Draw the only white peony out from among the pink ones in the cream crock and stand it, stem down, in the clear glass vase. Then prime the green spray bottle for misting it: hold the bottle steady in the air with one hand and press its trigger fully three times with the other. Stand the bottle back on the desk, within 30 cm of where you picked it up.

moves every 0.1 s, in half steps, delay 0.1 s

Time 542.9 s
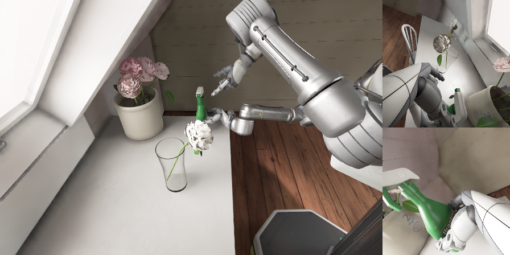C540 R505663464404524513513500599077t512507634i524602638m506598635r489598631e635657449 L520612457421555528512469594073t509510633i517388634m506453580r489457571e540536401

Rt498526497
Rt498526497i500496500
Rt498526497
Rt498526497
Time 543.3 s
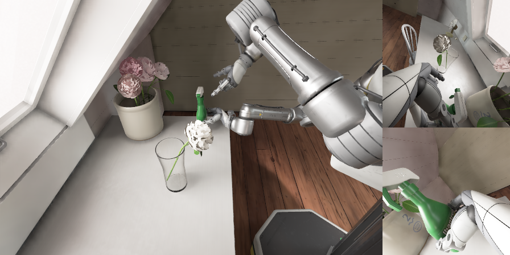C540 R505663464404524513513500599077t511507634i524603637m506598635r489598631e635657449 L520612457421555528512469594073t509510633i517388634m506453580r489457571e540536401

Rt498527497r500497500
Rt498527497r500498500
Rt498527497
Rt497527497
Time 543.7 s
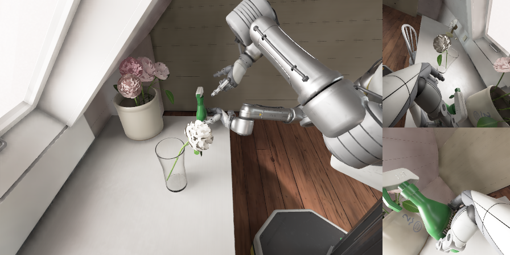C540 R505663464404524513513500599077t511507634i524603637m506598635r489598631e635657449 L520612457421555528512469594073t509510633i517388634m506453580r489457571e540536401

Rt497527497
Rt497527497
Rt497527497
Rt497527497
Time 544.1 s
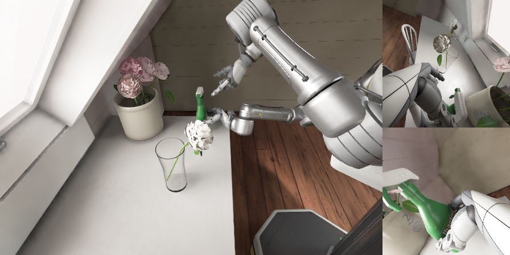C540 R505663464404524513513500599077t511507634i524603637m506598635r489598631e635657449 L520612457421555528512469594073t509510633i517388634m506453580r489457571e540536401

Rt497527497
Rt497527497i501495501
Rt497527497
Rt497527497r500497500
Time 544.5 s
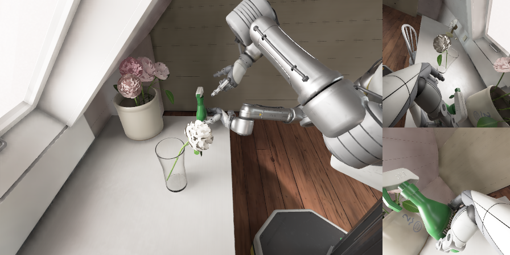C540 R505663464404524513513500599077t511507634i525603638m506598635r489598631e635657449 L520612457421555528512469594073t509510633i517388634m506453580r489457571e540536401

Rt497527497
Rt497527497
Rt497527497 L496506499
Rt497527497 L489522500
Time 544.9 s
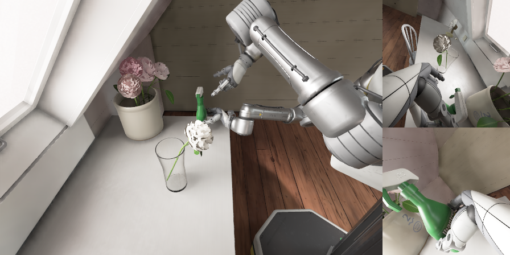C540 R505662464404524513513500599077t511507634i525602638m506598635r489598631e635657449 L519612457421554528512469594073t509510633i517388634m506453580r489457571e540536401

Rt497527497 L480538503499502497500
Rt497527497 L474548507
Rt496527497 L471548508
Rt496527497 L471544508501500498500
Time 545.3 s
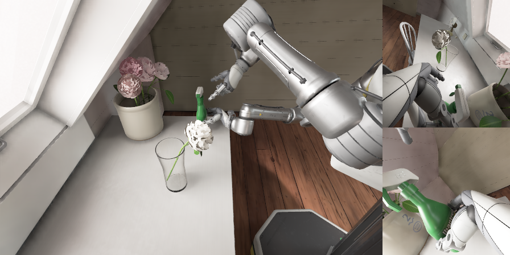C540 R505663464404524513513500599077t511507634i525602638m506598635r489598631e635657449 L514622459422556528512469594073t509510633i517388634m506453580r489457571e538544403

Rt496527497i500496501 L469536507
Rt496527497 L468530509501502498500
Rt496526497 L471524508
Rt496526497 L474516505
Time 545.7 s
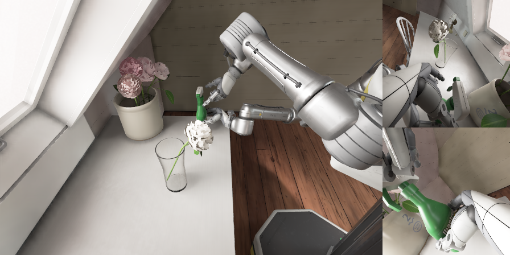C540 R505663464404524513513500599077t512507634i525602638m506598635r489599631e635657449 L508629461423557528512469594073t509510633i517388634m506453580r489457571e535550404

Rt496526497 L482510502
Rt496526497m501489499 L494504500
Rt496526497
Rt496526497
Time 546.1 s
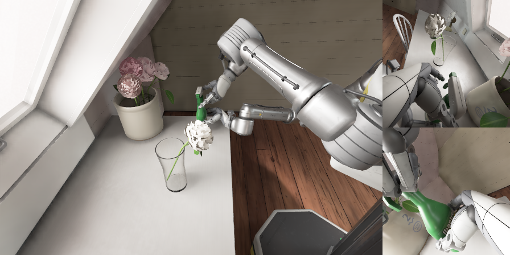C540 R505663464404524513513500599077t512507634i525602638m507598635r489599631e635657449 L505631462423557529512469594073t509510633i517388634m506453580r489457571e535552404

Rt496526497 L501496498
Rt496526497
Rt496526497
Rt496526497 L501498496
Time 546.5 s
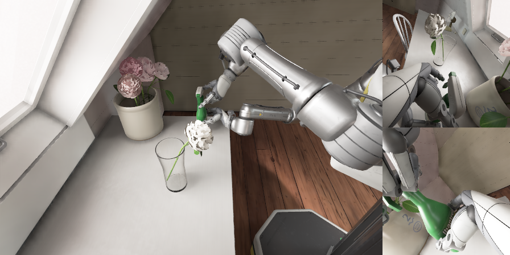C540 R505663464404524513513500599077t512507634i525602638m507598635r489599631e635657449 L505631462423557529512469594073t509510633i517388634m506453580r489457571e535552404

Rt496526497
Rt496526497r501497501
Rt496526497i500497501
Rt495526497r501495500
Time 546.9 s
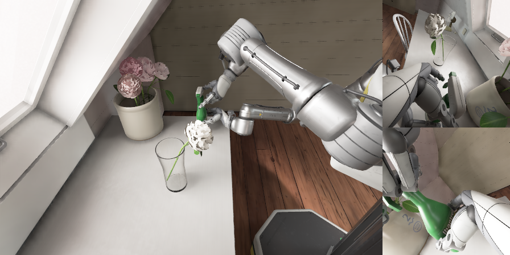C540 R505663464404524513513500599077t512508634i525602638m507598635r489599632e635657449 L505631462423557529512469594073t509510633i517388634m506453580r489457571e535552404

Rt495526497r500496500
Rt495526497r500496500
Rt495526497
Rt495526497r500495500
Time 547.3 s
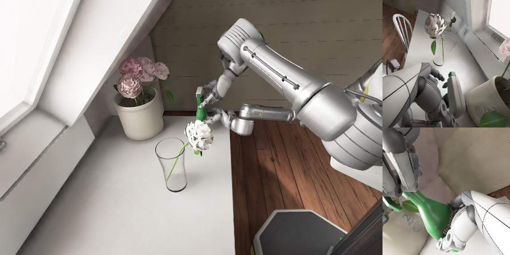C540 R505663464404524513513500599077t512507634i525603638m507598635r489598631e635657449 L505631462423557529512469594073t509510633i517388634m506453580r489457571e535552404

Rt495526497
Rt495526497r500496500
Rt495526497
Rt495526497
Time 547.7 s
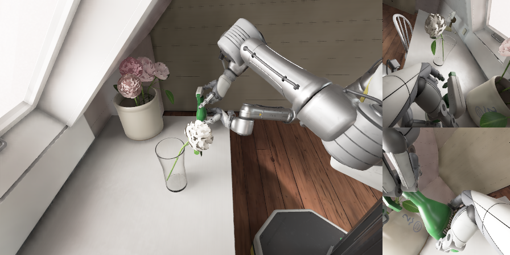C540 R505663464404524513513500599077t512507634i525603638m507598635r489598631e635657449 L505631462423557529512469594073t509510633i517388634m506453580r489457571e535552404

Rt495526497
Rt495526497
Rt495526497
Rt495526497
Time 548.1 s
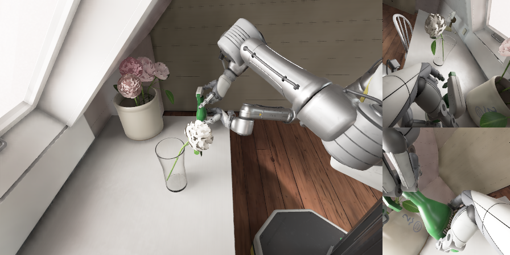C540 R505663464404524513513500599077t512507634i525603638m507598635r489598631e635657449 L505631462423557529512469594073t509510633i517388634m506453580r489457571e535552404

Rt495526497
Rt495526497m500489500
Rt495526497
Rt495526497
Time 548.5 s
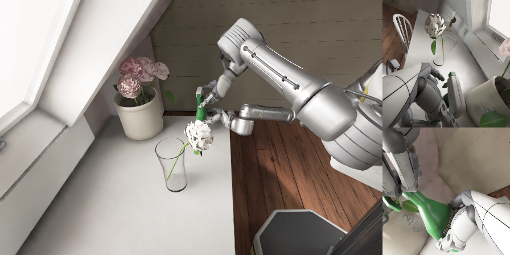C540 R505663464404524513513500599077t512507634i525603638m507598636r489598631e635657449 L505631462423557529512469594073t509510633i517388634m506453580r489457571e535552404

Rt495526497m500489499
Rt495526497
Rt495526497
Rt495526497
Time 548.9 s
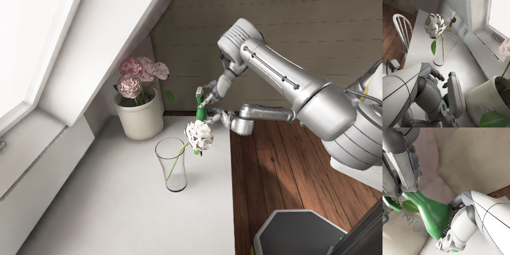C540 R505663464404524513513500599077t512507634i525603638m507598636r489598631e635657449 L505631462423557529512469594073t509510633i517388634m506453580r489457571e535552404

Rt495526497
Rt495526497
Rt495526497
Rt495526497
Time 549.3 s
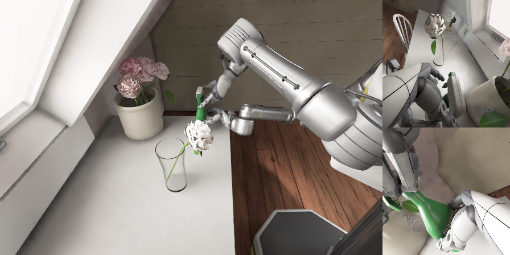C540 R505663464404524513513500599077t512507634i525603638m507598636r489598631e635657449 L505631462423557529512469594073t509510633i517388634m506453580r489457571e535552404

Rt495526497
Rt495526497
Rt495526497
Rt495526497
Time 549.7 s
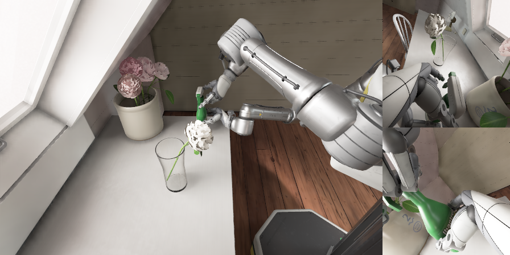C540 R505663464404524513513500599077t512507634i525603638m507598636r489598631e635657449 L505631462423557529512469594073t509510633i517388634m506453580r489457571e535552404

Rt495526497
Rt495526497i501497500
Rt495526497 Lt501496500i500507501
Rt495526497 L499498497t501493501i499509501
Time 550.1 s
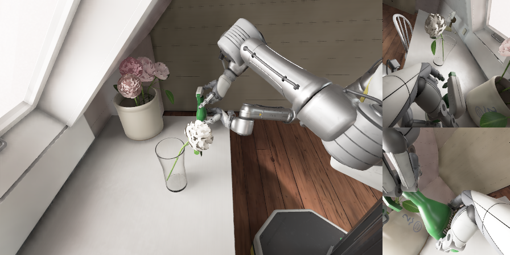C540 R505663464404524513513500599077t511507634i525603637m507598636r489598631e635657449 L505631462423557529512469594073t509510633i517388634m506453580r489457571e535552404

Rt495526497 L498498499i499508501
Rt495527497 L498498499t501495500i500506500
Rt495527497 Li500505500
Rt495527497 Lt501496500i500505500
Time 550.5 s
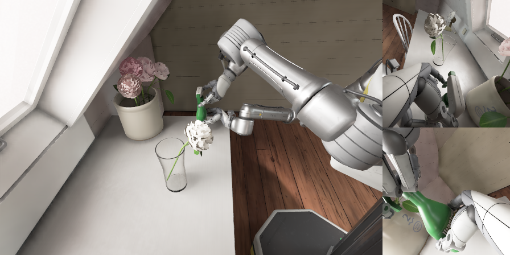C540 R505663464404524513513500599077t511507634i525603637m507598636r489598631e635657449 L504631462423557529512469594059t510502634i516400635m506453580r489457571e535552404

Rt495527497 Lt500498500i500502500
Rt495527497 Lt500483502i501516501m500500498r500500498
Rt495527497 Lt501468500i502531499m501500496r500500497
Rt495527497 Lt502459497i503539495r500500497
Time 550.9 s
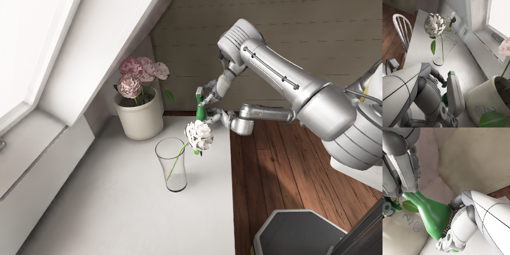C540 R505663463404524513513500599077t511507634i525603638m507598636r489598631e635657449 L504631462423557529512469594054t510499634i516405636m506453578r489457570e535552404

Rt495527497r501497500 Lt502460496i503535495m500500497r500500497
Rt495528496i500498500m500491499r501499500 Lt502459494i504533493m500500497r500500497
Rt495528496i500499500 Lt502459494m500500497r500500497
Rt495528496 Lt502460494i505533493m500500497r500500497
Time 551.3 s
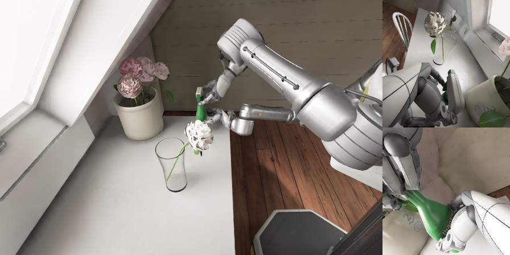C540 R505662463404524512513500599077t511506634i525602638m507597635r490598631e635657449 L504631463423556530512468594047t511495634i515410636m507453574r489457566e535552404

Rt495528497 Lt501461494m500500497r500499497
Rt495528497 Lt501461494m500500497r500499497
Rt495528497 L500496494t501461494m500500497
Rt495528497 Lt500461494m500499497r500499498
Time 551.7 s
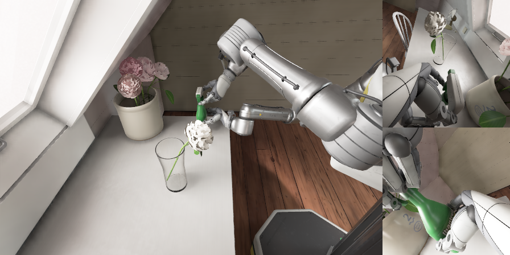C540 R505662463404524512513500599077t511506634i525602638m507597635r490598631e635657449 L504631463423556530512467594047t511495634i515410636m507453570r489456562e534552404

Rt495528497 Lt500461494
Rt495528497 Lt500472498i503524497
Rt495528497 Lt500492500i501507500m500501501r500500501
Rt495528497r499498501 Lt500501500i500499500r500501501
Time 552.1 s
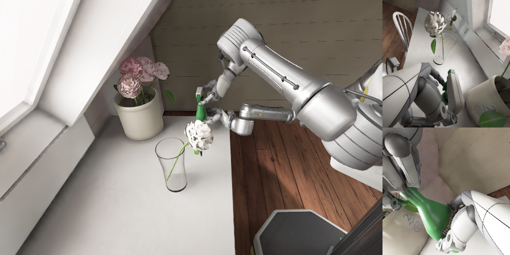C540 R505662463404524512513500599077t511506634i525602638m507597635r490598631e635657449 L504631463423556530512467594048t511496634i515410636m507452568r489455561e534552404

Rt495528497
Rt495527497r500496500 Li500503500
Rt495527497 Lt501496501
Rt495527497 Lt500498501i500503501
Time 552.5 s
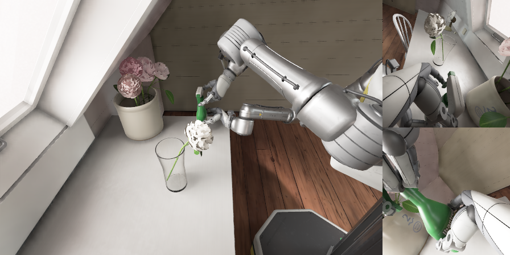C540 R505663464404524513513500599077t511507634i525603637m507598635r489598632e635657449 L504631462423557528512469594058t510502633i516402635m507453569r489456562e535552404

Rt495527497 Lt500502501i500497501m500500504r500500503
Rt495527497r500497500 Lt499504500i500494500m500500507r500501506
Rt495527497 Li500493500m500500507r500501506
Rt495527497 Lt500501500i501496500m500500506r500500505
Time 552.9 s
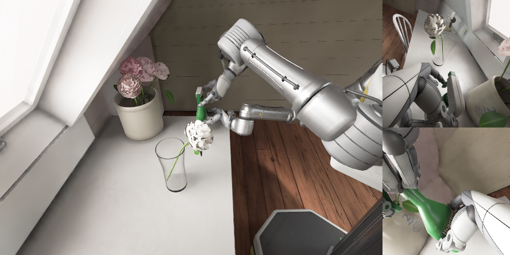C540 R505663464404524513513500599077t511507634i525603637m507598635r489598631e635657449 L504631462423557529512469594063t510505634i516397636m507453574r489457566e535552404

Rt495527497 Lt500499500i501500500m500500504r500500504
Rt495527497 Lt500498500
Rt495527497 Lt501497500
Rt495527497 Lt500498500m500500501
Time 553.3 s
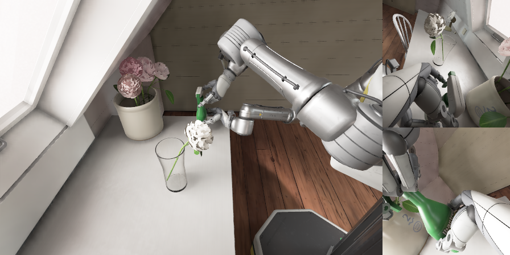C540 R505663464404524513513500599077t511507634i525603637m507598635r489598631e635657449 L504631462423557529512469594063t510504634i516396636m507453579r489457571e535552404

Rt495527497
Rt495527497 Lt501497500i500503500
Rt495527497 Lt501496500
Rt495527497 Lt500501500i500503500
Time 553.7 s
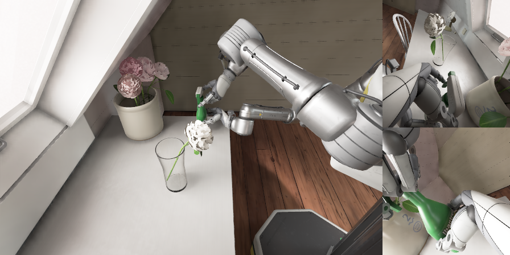C540 R505663464404524513513500599077t511507634i525603637m507598635r489598631e635657449 L504631462423557529512469594060t510502634i517398636m507453580r489457571e535552404

Rt495527497 Li500503499
Rt495527497
Rt495527497 Li500504500
Rt495527497 Lt500492501i500508501
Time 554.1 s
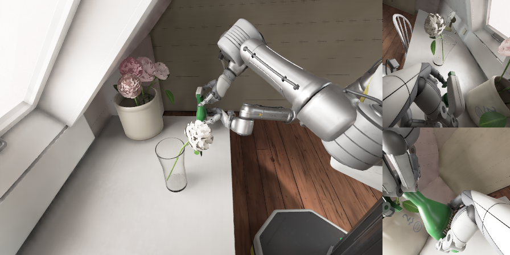C540 R505663464404524513513500599077t511507634i525603637m507598635r489598631e635657449 L504631462423557529512469594060t510503634i517401635m507453580r489457571e535552404

Rt495527497 Lt501476501i501522500m500500497r500499497
Rt495527497 Lt502462499i502535497r500500497
Rt495527497 Lt502460498i503538495m500500496r500500497
Rt495527497 Lt502460496i504536494m500500497r500500497
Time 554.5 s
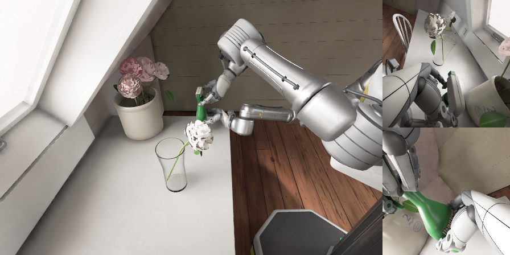C540 R505662463404524512513500599078t511507634i525603638m507598635r489598631e635657449 L504631463423557529512468594050t511497635i515410636m507453577r489456569e535552404

Rt495528497m501491500r500498500 Lt501460495i504533493m500500497r500500497
Rt495528497 Lt501460495m500500497r500500497
Rt495528497 Lt501461495m500500497r500499497
Rt495528497 Lt500472498i503524497r500500498
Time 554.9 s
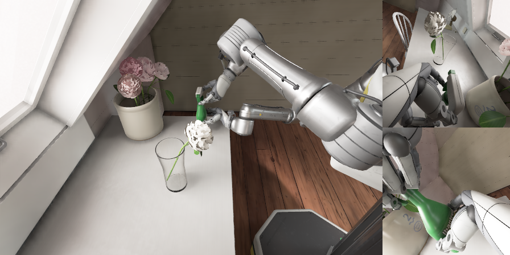C540 R505662463404524512513500599077t511507634i525603638m507598636r489598631e635657449 L504631463423556530512467594048t511496635i515411636m507453573r489456564e534552404

Rt495528497 Lt500492500i501507500m500500501r500500501
Rt495528497 Lt500501500i500499500m500500502
Rt495527497 Lr500500502
Rt495527497m500490499r500496501 Lt500498501i500503500
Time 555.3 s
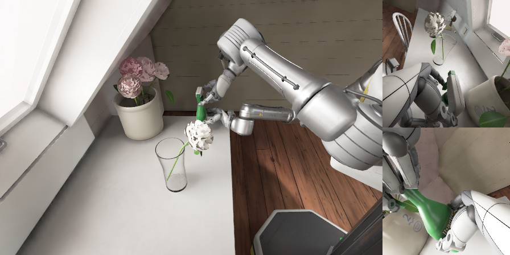C540 R505663464404524513513500599077t511507634i525603637m507598636r489599631e635657449 L504631462423557529512469594056t510501634i515404636m507453574r489456565e535552404

Rt495527497
Rt495527497r500495500 Lt500498501i500503501
Rt495527497r500496500 Lt500502501i500497501m500500502r500500502
Rt495527497 Lt499503500i500493500m500500504r500500504
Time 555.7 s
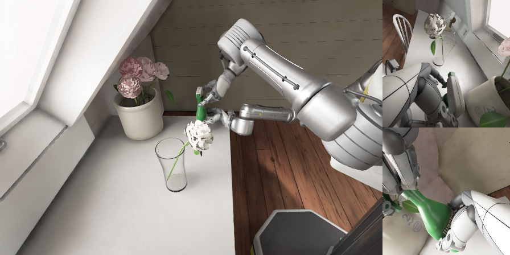C540 R505663464404524513513500599077t511507634i525603637m507598636r489598632e635657449 L504631462423557528512469594059t510503634i515402636m507453574r489456566e535552404

Rt495527497r500496500 Lt499504499i501493499m500500505r500500504
Rt495527497 Lt500496501i501501500r500500503
Rt495527497 Lt500486502i501513501m500500499r500500499
Rt495527497 Lt500498500i500499500m500500501r500500501
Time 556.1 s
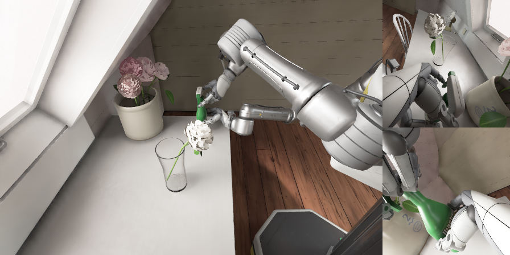C540 R505663464404524513513500599077t511507634i525603637m507598636r489598632e635657449 L504631462423557529512469594062t510504635i516398636m507453579r489456570e535552404

Rt495527497 Lt499503499i500497499
Rt495527497 Lt499489502i501513501m500499500r499500500
Rt495527497 Lt501471502i502530500m500500497r500500497
Rt495527497 Lt501461499i502537497m500500496
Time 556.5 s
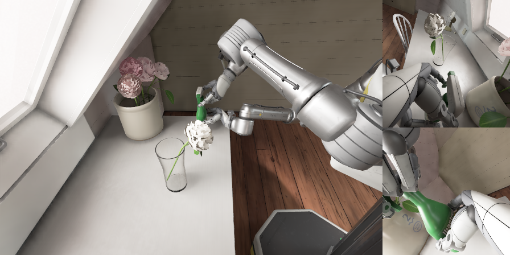C540 R505663463404524513513500599077t511507634i525603637m507598636r489598632e635657449 L504631462423557529512469594056t510500635i516403637m507453578r489456569e535552404

Rt495527497 Lt501463498m500500497r500500497
Rt495528497r500497500 Lt500466497m500500497r500500497
Rt495528497r500498500 Lt499467497m500500497r500500497
Rt495528497 Lt499467498i504529496m500500497r500499497
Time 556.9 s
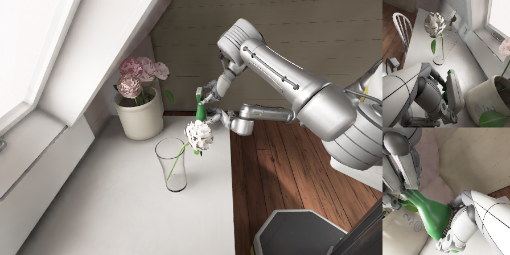C540 R505662463404524512513500599077t511506634i525602638m507597636r489598631e635657449 L504631463423556529512468594048t511495636i515409637m507453574r489456566e535552404

Rt495528497 Lt499468498m500500497r500499497
Rt496528497r500497500 Lt499477499i503520498
Rt496528497 Lt500493500i501506500m500500501r500501501
Rt496528497 Lt500500501i500499500m500500502r500501502
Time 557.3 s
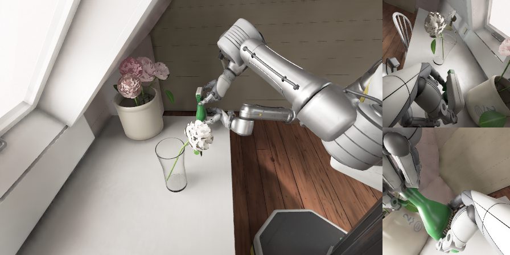C540 R505662463404524512513499599077t511506634i525602638m507598636r489598631e635657449 L504631463423556529512468594048t511496635i515409637m507453571r489455562e535552404

Rt496528497 Lt500499500
Rt496527497 Lt500497501i499504501
Rt496527497 Li499505501
Rt496527497 Lt500497501i499504501
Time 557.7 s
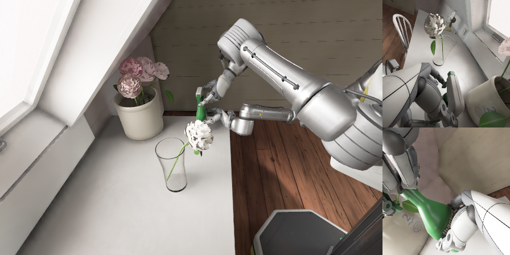C540 R505663464404524513513499599077t511507634i525603637m507598636r489598631e635657449 L504631462423557528512469594059t510502635i515401637m507453573r489456564e535552404

Rt496527497 Lt500502500i500494500m500500503r500500503
Rt496527497 Lt499505499i500490498m500500505r500500505
Rt496527497 Lt499507498i502488497m500500505r500500505
Rt496527497 L504494495i501493498m500500504
